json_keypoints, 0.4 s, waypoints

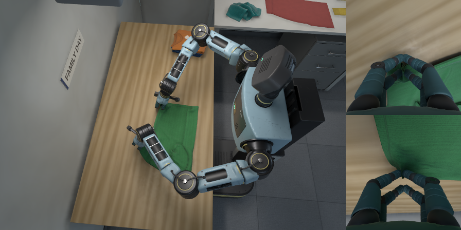R 495 -193 825, 26 -3 -97, 11 99 0, 0, tips 18 -10 129, 19 6 128, -19 5 128, -19 -4 127. L 577 59 855, 24 -13 -96, -49 -87 -1, 0, tips 19 4 131, 19 -5 132, -19 -8 130, -19 8 130. Base. Camera 375 468 2039, 3 -44 -90, -100 -6 0
{"right": {"points": [464.3, -189.2, 940.7, 494.1, -202.5, 824.8, 496.2, -182.6, 824.8], "thumb": [18.3, -9.7, 128.8], "index": [18.6, 5.7, 127.5], "middle": [-18.6, 5.3, 127.5], "ring": [-18.6, -4.4, 127.1]}, "left": {"points": [548.9, 74.6, 970.8, 572.4, 50.5, 855.2, 582.3, 67.9, 855.3], "thumb": [18.6, 4.0, 131.0], "index": [18.6, -5.3, 131.6], "middle": [-18.6, -8.2, 129.8], "ring": [-18.6, 7.8, 129.8]}, "base": [0.0, 0.0, 0.000]}

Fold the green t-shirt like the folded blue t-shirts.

{"right": {"points": [441.2, -187.1, 951.5, 478.1, -201.5, 837.8, 480.2, -181.6, 837.7], "thumb": [18.3, 10.4, 117.7], "index": [18.6, -22.3, 108.4], "middle": [-18.6, -21.5, 109.3], "ring": [-18.6, 21.3, 109.6]}, "left": {"points": [508.5, 83.8, 993.6, 544.7, 57.9, 881.7, 552.5, 76.3, 881.8], "thumb": [18.6, -21.5, 114.2], "index": [18.6, 32.0, 102.0], "middle": [-18.6, 25.6, 105.9], "ring": [-18.6, -26.1, 105.8]}}
